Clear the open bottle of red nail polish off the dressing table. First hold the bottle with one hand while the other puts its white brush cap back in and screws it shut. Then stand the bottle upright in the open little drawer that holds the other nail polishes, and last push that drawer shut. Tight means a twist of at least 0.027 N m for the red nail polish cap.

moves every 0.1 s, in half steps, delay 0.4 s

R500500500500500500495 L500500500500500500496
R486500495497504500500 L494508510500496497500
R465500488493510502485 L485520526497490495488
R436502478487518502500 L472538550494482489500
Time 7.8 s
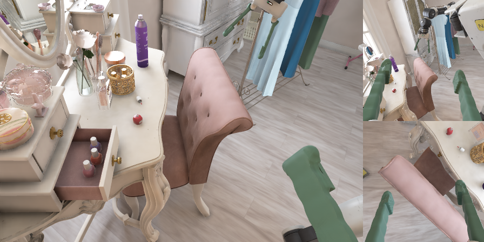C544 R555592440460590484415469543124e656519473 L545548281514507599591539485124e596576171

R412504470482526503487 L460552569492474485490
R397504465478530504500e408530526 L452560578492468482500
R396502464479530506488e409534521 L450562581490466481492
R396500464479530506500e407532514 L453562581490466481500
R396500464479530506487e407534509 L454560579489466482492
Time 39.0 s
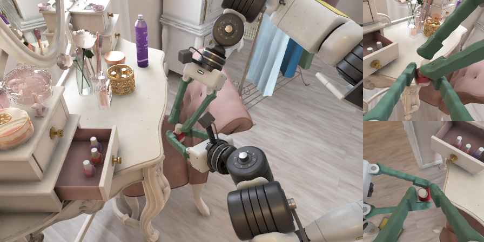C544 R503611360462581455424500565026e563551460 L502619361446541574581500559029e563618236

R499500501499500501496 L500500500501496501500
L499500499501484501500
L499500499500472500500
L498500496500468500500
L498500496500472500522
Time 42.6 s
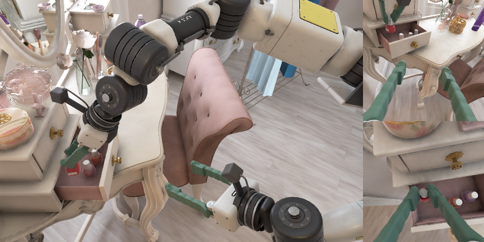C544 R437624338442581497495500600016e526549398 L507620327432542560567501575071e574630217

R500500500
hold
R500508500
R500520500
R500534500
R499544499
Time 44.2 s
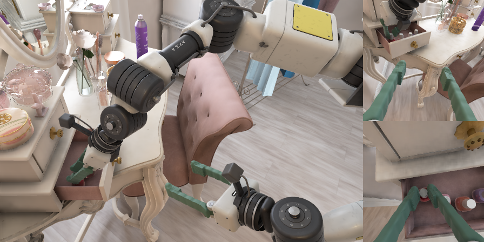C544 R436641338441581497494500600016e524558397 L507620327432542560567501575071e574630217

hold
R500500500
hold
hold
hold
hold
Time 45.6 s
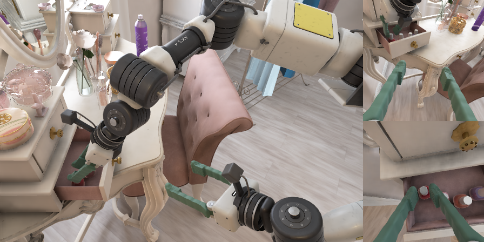C544 R439636338441581497494500600024e525556399 L507620327432542560567501575071e574630217

R571534555500500518500
R554554553500500518500
R522572541498500514500
R493576526499500510500 L499500499
R471556515500500506500e502538510
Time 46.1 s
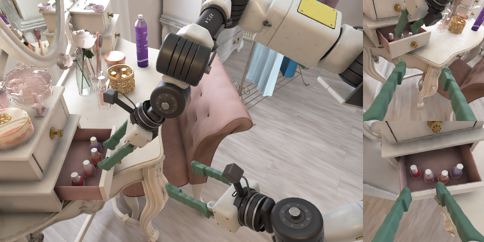C544 R460628346436577497495500600054e531549416 L507620327432542560567501574071e574630217

R456526504e499514499
R449506497
R447502496
R439502497
R429500496
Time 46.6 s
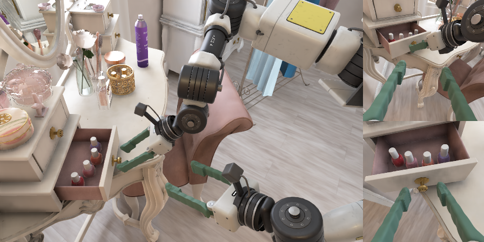C544 R464644356427569496495500600054e533561426 L507620327432542560567501575071e574630217

R426500496
R429500496e488502471
R442500497
R457498497
R470500498
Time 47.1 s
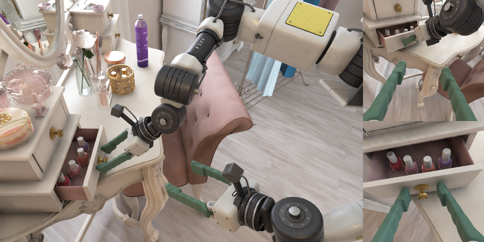C544 R449645355428569496494500600054e531563423 L507620327432542560567501575071e574629217

R477500499
R482500500
R486500501
R487500499
R490500499
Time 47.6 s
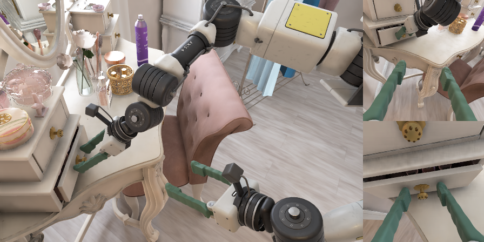C544 R435645354428569496494500600054e529564417 L507620327432542560567501575071e574629217

R492500501
R492500501
R490500499
R490500499
hold
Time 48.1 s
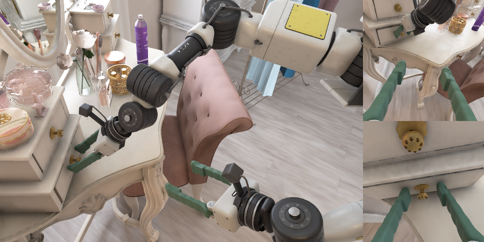C544 R431645354427569496494500600054e528564415 L507620327432542560567501575071e574629217

hold
R508496499499502501503
R527492500500500500507
R555486501
R573472505501500499508e515474529
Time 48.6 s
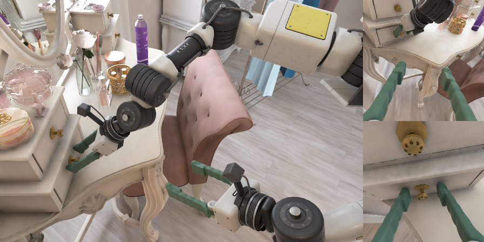C544 R431645354428569496494500600054e528565414 L507620327432542560567501575071e574629217

R581456505501502496500e513462530
R581444505499500492508e516456525 Le500504503
R577432504499500492500e516448522
R577436507502500489504
R561442503502502491500
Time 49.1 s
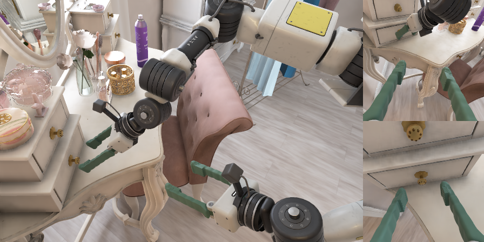C544 R443641355428569496495500600069e530562420 L507620327432542560567501575071e574629217

R546460503501502493500
R524480503
hold
hold
hold
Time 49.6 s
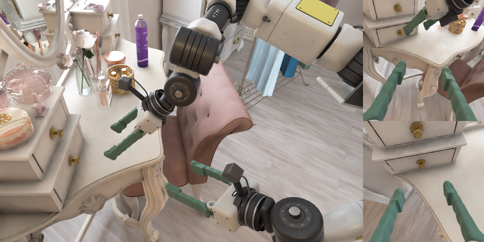C544 R461625356432573496495500600080e535550425 L507620327432542560567501574071e574630218

hold
hold
hold
R500500500
hold
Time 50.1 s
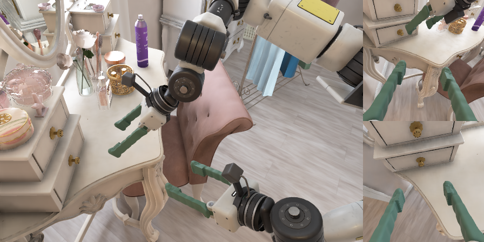C544 R463623356433574496495500600080e535548426 L507620327432542560567501575071e574630218

hold
hold
hold
hold
hold
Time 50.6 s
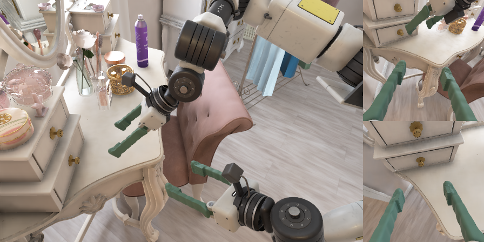C544 R463623356433574497495500600080e535548426 L507620327432542560567501575071e574630218

hold
hold
hold
hold
hold
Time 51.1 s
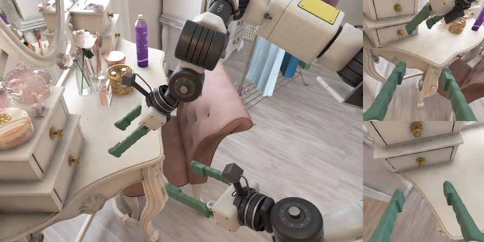C544 R463623356433574497495500600080e535548426 L507620327432542560567501575071e574630218

done
